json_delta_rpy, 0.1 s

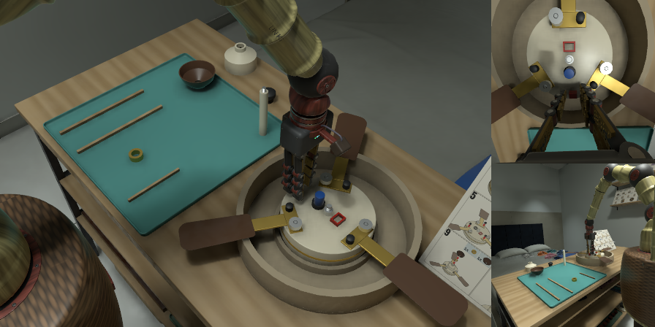R 606 -97 102, 0 0 -100, -99 -10 0, 30. Base. Camera 135 -542 868, 40 54 -74, 79 -61 -1

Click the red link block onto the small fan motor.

{"arm": {"position": {"x": -0.8, "y": -0.5, "z": -0.8}}}
